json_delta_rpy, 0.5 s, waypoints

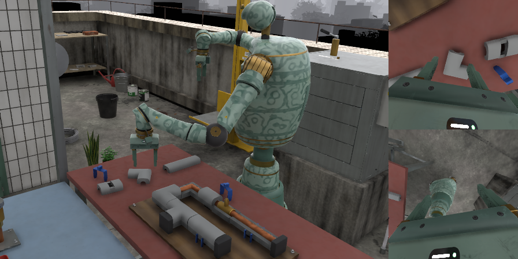R 396 -260 305, 0 0 -100, 0 -100 0, 110. L 441 454 92, -1 0 -100, 94 34 -1, 70. Base. Camera -92 1715 768, 24 -90 -36, -96 -27 3

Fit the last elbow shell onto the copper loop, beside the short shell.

{"right": {"position": {"x": -0.3, "y": 0.1, "z": 0.1}, "rotation": {"roll": 0.1, "pitch": 0.0, "yaw": 0.0}}, "left": {"position": {"x": 13.8, "y": -15.2, "z": -39.1}, "rotation": {"roll": 0.0, "pitch": -0.4, "yaw": -2.4}}, "base": {"forward": 0.1, "left": 0.0, "turn_left": 0.0}}
